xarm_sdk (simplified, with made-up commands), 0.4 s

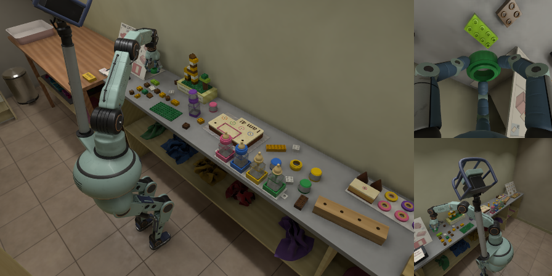R 487 444 95, 3 16 -99, -28 95 15, 45, tips 0 -30 146, 28 17 146, -26 15 146. Base. Camera -323 -1113 1001, 46 58 -67, 76 -65 -5
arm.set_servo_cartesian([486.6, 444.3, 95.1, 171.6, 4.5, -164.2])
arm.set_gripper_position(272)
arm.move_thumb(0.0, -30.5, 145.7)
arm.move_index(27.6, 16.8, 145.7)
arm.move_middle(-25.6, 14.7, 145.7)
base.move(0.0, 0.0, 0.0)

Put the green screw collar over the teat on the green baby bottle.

arm.set_servo_cartesian([456.3, 372.0, 149.0, 171.7, 4.2, -164.2])
arm.set_gripper_position(184)
arm.move_thumb(0.0, -21.0, 142.5)
arm.move_index(16.5, 8.0, 141.7)
arm.move_middle(-16.5, 9.2, 142.4)
base.move(0.0, -0.2, 0.0)
